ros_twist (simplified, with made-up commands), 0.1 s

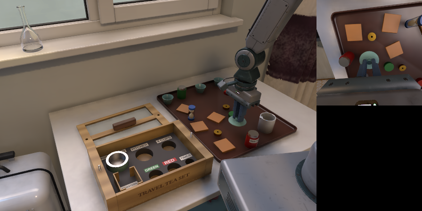R 441 49 73, 0 -1 -100, 94 33 0, 14. Base. Camera -236 413 594, 83 -10 -55, -12 -99 -1

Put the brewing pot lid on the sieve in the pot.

twist: {linear: {x: -0.031, y: 0.088, z: 0.167}, angular: {x: 0.00, y: 0.00, z: 0.00}}
gripper: {position: 0.008}
cmd_vel: {linear: {x: 0.000, y: 0.000}, angular: {z: 0.00}}
